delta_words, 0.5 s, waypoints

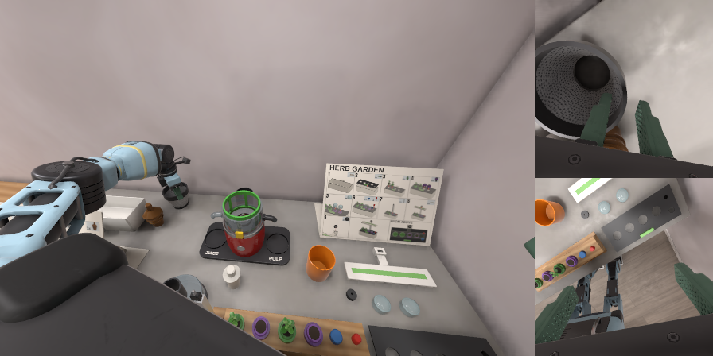R 353 178 82, 0 100 0, 92 0 -40, 110. L -390 543 576, 1 100 0, 65 -1 -76, 29. Base. Head 23 38. Camera 1424, 0 61 79, 100 0 0

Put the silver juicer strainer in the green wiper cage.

R right 0 L right 0 tipaway 0 close 29 B500500500
